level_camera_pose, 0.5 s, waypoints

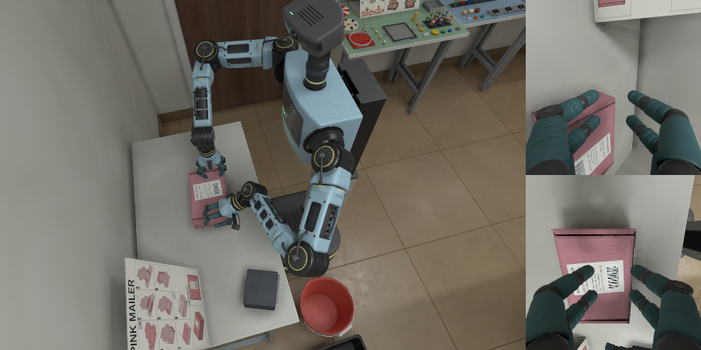R -211 1067 677, 0 100 -1, 98 1 18, 44, tips 19 -31 132, 19 29 132, -19 29 132, -19 -30 132. L -200 1077 473, -73 67 -14, -66 -74 -13, 34, tips 18 25 131, 19 -26 131, -19 -25 131, -19 25 131. Base. Camera 2016, -1 85 53, 100 1 0
R447767419500600499598501518044t500500500i500500500m500500500r500500500 L450769368427567486434426487034t500500500i500500500m500500500r500500500 B500500500

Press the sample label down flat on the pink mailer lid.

R439759445500600500598500518046t500499500i500502500m500502500r500497499 Lr500500499
